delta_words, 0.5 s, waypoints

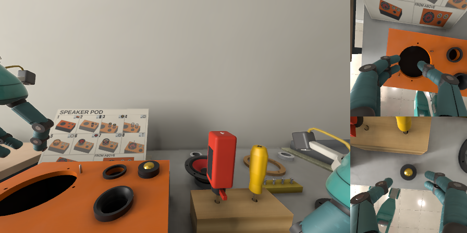R 197 190 125, -3 97 23, 98 -2 18, 65, tips 0 -42 145, 12 40 147, -12 41 147. L -297 89 217, -4 95 30, 99 0 13, 35, tips 0 27 146, 12 -25 147, -12 -25 147. Base. Camera 293, 0 15 99, 100 0 0

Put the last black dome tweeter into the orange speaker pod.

R left 1 down 22 away 5 tipleft 1 open 1i500500500m500500500 L right 0 close 1t500500500i500499500m500500500
